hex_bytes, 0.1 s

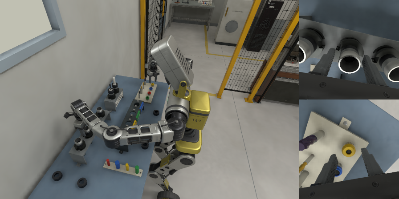R 59 908 1306, 0 100 0, 88 0 48, 51. L -369 833 645, 0 100 0, 23 0 97, 58. Base. Camera 980, 2 66 75, 100 -3 0

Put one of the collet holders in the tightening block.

80080080080080080089D800802805800800800BED800800800
